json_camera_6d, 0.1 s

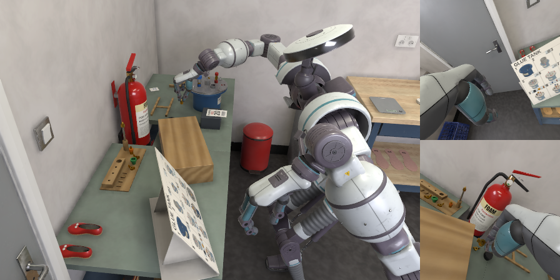R -153 -223 1750, -14 82 55, -99 -14 -4, 0, tips 21 46 154, 25 64 155, 9 56 78. L 131 201 822, -3 83 56, 95 -16 29, 40, tips 21 -27 153, 30 -88 155, 6 -88 154. Base. Camera 1006, 3 -83 -56
{"right": {"position": [-0.153, -0.223, 1.750], "rotation": [-0.043, 0.547, -0.836, -0.989, -0.144, -0.044], "gripper": 0.000, "thumb": [0.021, 0.046, 0.154], "index": [0.025, 0.064, 0.155], "middle": [0.009, 0.056, 0.078]}, "left": {"position": [0.131, 0.201, 0.822], "rotation": [-0.324, -0.538, 0.778, 0.945, -0.157, 0.285], "gripper": 0.040, "thumb": [0.021, -0.027, 0.153], "index": [0.030, -0.088, 0.155], "middle": [0.006, -0.088, 0.154]}, "base": [0.000, 0.000, 0.000]}

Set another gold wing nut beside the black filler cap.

{"right": {"position": [-0.153, -0.204, 1.804], "rotation": [0.014, 0.545, -0.838, -0.991, -0.107, -0.086], "gripper": 0.000, "thumb": [0.024, 0.060, 0.149], "index": [0.026, 0.057, 0.153], "middle": [0.009, 0.056, 0.078]}, "left": {"position": [0.130, 0.201, 0.822], "rotation": [-0.324, -0.536, 0.779, 0.945, -0.159, 0.284], "gripper": 0.041, "thumb": [0.021, -0.027, 0.153], "index": [0.030, -0.088, 0.155], "middle": [0.006, -0.088, 0.154]}, "base": [0.000, 0.000, 0.000]}
